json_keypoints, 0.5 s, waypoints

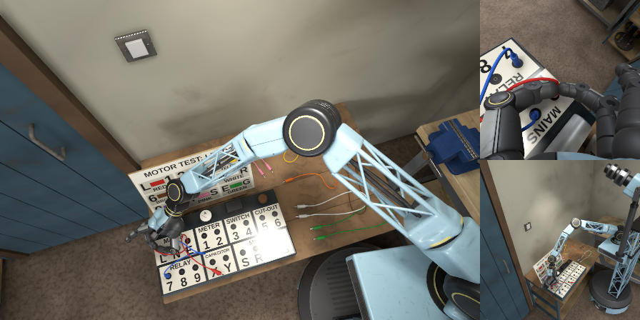R 316 826 102, -48 55 -68, 64 75 16, 0, tips 0 -15 158, 30 95 176, 0 6 161, -30 95 176. Camera 108 483 1172, 42 0 -91, -14 -99 -6
{"arm": {"points": [373.1, 759.8, 183.9, 309.6, 818.6, 100.1, 322.4, 833.6, 103.3], "thumb": [0.0, -14.7, 158.3], "index": [30.3, 94.9, 176.2], "middle": [0.0, 6.0, 160.9], "ring": [-30.3, 95.4, 175.8]}}

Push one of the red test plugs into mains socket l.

{"arm": {"points": [370.0, 761.4, 166.0, 306.7, 819.9, 81.9, 319.6, 835.0, 85.1], "thumb": [0.0, -7.8, 154.7], "index": [30.3, 95.2, 175.8], "middle": [0.0, -5.6, 154.4], "ring": [-30.3, 95.7, 175.6]}}
